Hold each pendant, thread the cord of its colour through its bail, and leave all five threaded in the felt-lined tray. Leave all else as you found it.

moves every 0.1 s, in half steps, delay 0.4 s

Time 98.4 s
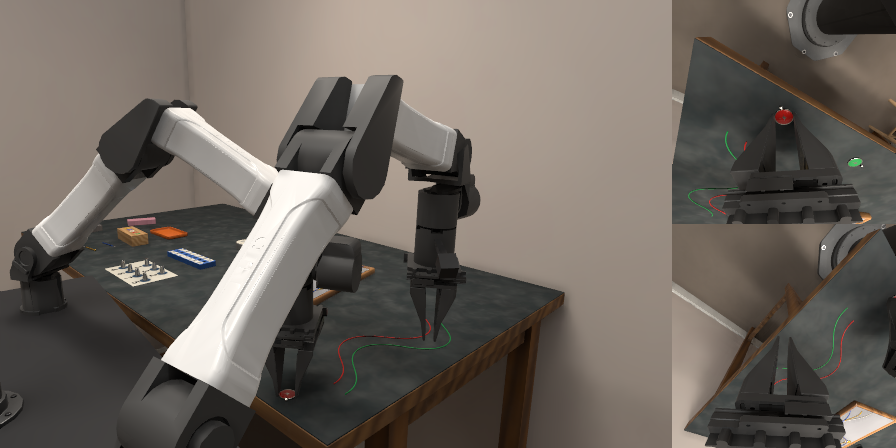C513 R535576412501600507401500516012 L485595405501600501402501519024

R368556548501500498500 L512494594432468489500
R385550540499500497500 L509496581440472486500
R411534532 L507502562455478488500
R445520519 L499510541470486493500
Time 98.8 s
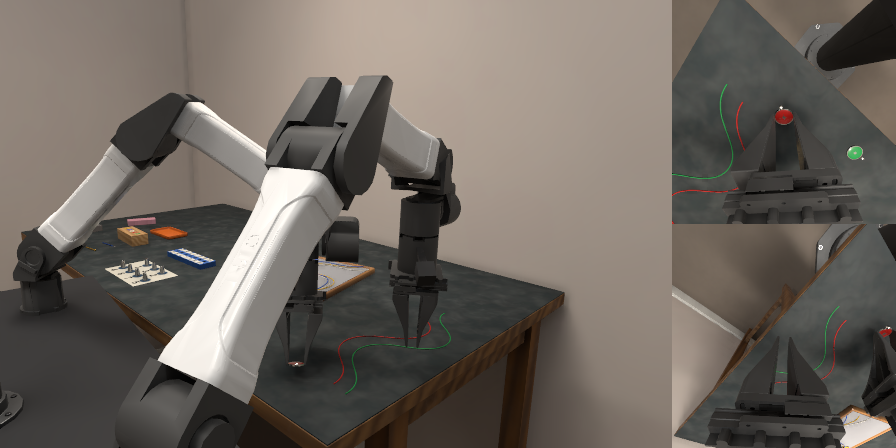C513 R526581416501600506401500516012 L488589420502595468400503502024

R471514506 L494514519
hold
hold
R500502500504500500500
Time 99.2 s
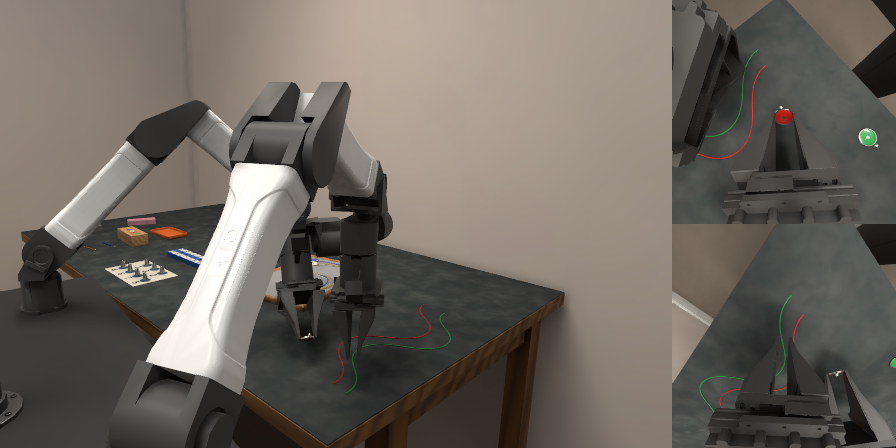C513 R506589423501600506401500516012 L491587434518577439402509483024

R504498502511500501500
R503502503513500501500
R505508504515500500500 L495510498
R505522502513500501500
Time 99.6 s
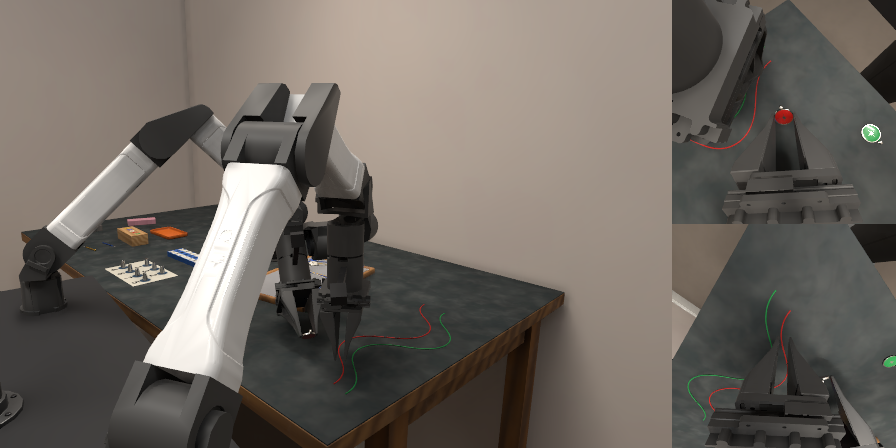C513 R502590424501600506401500516012 L491587437521574436403509480024

R504532500506500501500
R502526501
R503520503
R504520502
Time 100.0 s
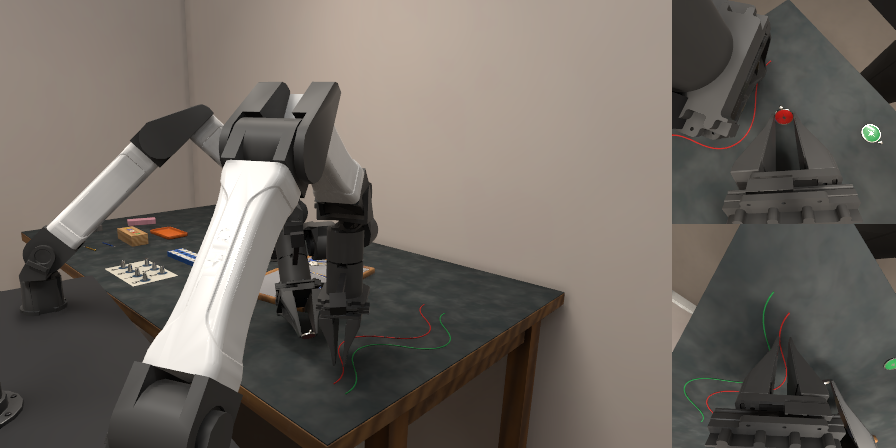C513 R502593424500599511401499516012 L491587437521574436403509480024

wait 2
R503518503502500501494 L497504501497500501500
L501500503500500500500
L501500503
R499518502501498503495
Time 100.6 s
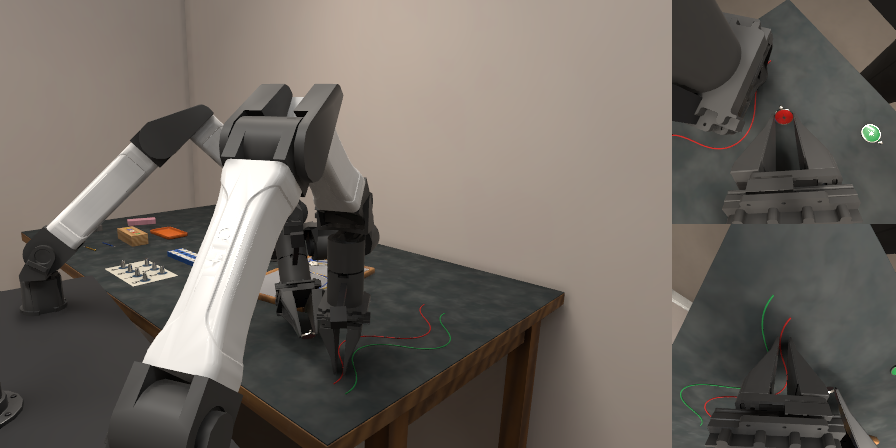C513 R502596424500599513401498516012 L491587437521574436403509479024

L504500502
R498514504503500503500 L506500501
R499490508506510507500 L516504494502502501500
R500466515509522513500 L525510483503502503500
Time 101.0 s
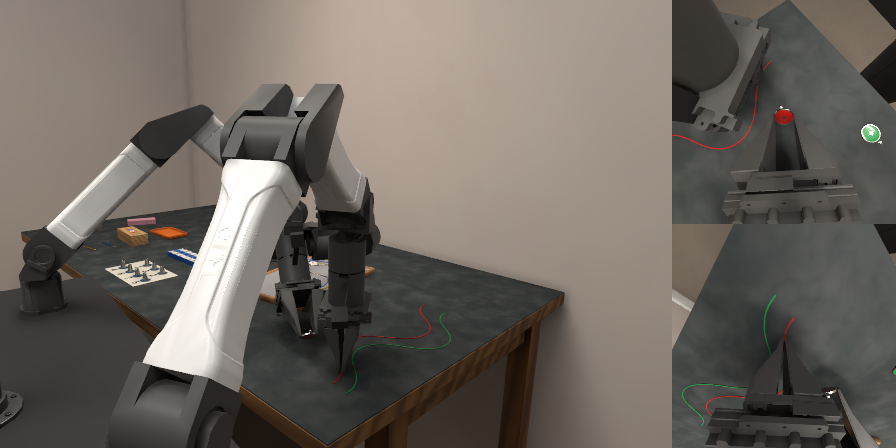C513 R503596424501599513401499516000 L491587437520574436403509479024

R508454526519542526500 L534518474504504506500
R519448540528560535500 L535522466
R528450544533574544500 L531518470
R529456542534580551500 L523512479
